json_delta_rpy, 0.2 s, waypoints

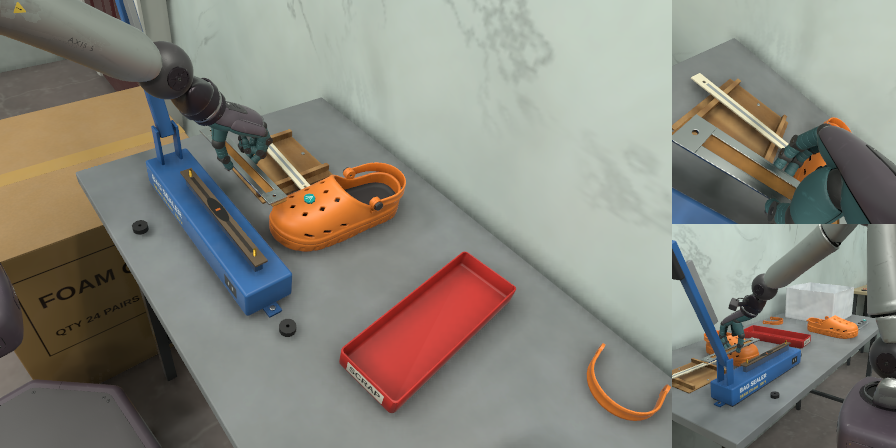R 553 -38 908, 2 -1 -100, 99 -12 2, 31, tips 15 23 124, 24 68 125, 6 69 125, -9 41 57, -20 39 56. Camera 144 -644 1468, 54 47 -70, 73 -68 9

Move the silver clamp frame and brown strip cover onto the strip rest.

{"arm": {"position": {"x": 49.7, "y": 40.1, "z": -10.8}, "rotation": {"roll": -0.1, "pitch": -0.3, "yaw": -0.8}, "grip": 0.16, "thumb": {"thumb_x": 2.5, "thumb_y": 20.1, "thumb_z": -5.7}, "index": {"index_x": -1.4, "index_y": -11.6, "index_z": -2.9}, "middle": {"middle_x": -0.6, "middle_y": -8.2, "middle_z": -2.7}, "ring": {"ring_x": -0.1, "ring_y": 0.1, "ring_z": -0.4}, "little": {"little_x": 0.6, "little_y": 0.0, "little_z": 0.4}}}
